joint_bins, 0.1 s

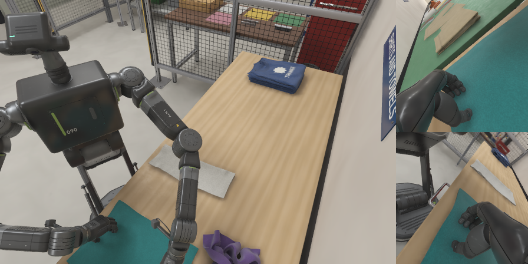R joints 48 40 -71 101 91 -70 -70, 325 -92 817, 0 1 -100, -49 87 0, 38, tips 15 20 124, 21 73 125, 4 73 125, -12 73 122, -28 75 109. L joints 64 19 -77 54 88 -46 -36, 588 57 817, 0 0 -100, -49 87 0, 38, tips 15 -20 124, 21 -73 125, 4 -73 125, -13 -74 121, -28 -75 109. Torso joints 342. Base. Camera 829 44 1761, -60 35 -72, 51 86 0

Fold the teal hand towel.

128 128 128 128 128 128 128 100 128 128 128 128 128 128 128 128 128 128 128 128 128 128 128 128 129 128 129 128 128 129 98 128 128 128 128 128 128 128 128 128 128 128 128 128 128 128 128 128 128 128
